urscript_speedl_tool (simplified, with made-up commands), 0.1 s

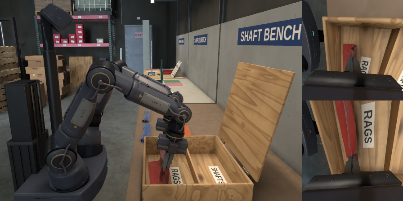R 54 465 838, -23 97 0, 97 23 0, 2. L 54 465 1036, -23 97 0, 97 23 1, 2. Base. Camera 1374, 0 23 97, 100 1 0

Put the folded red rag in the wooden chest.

right: speedl(in_tool([0.002, 0.092, 0.039, 0.15, -0.01, 0.01]), a=5)
right: rq_move(255)
left: speedl(in_tool([-0.009, 0.089, 0.045, 0.16, 0.00, 0.01]), a=5)
left: rq_move(255)
set_base([0.000, 0.000, 0.00])
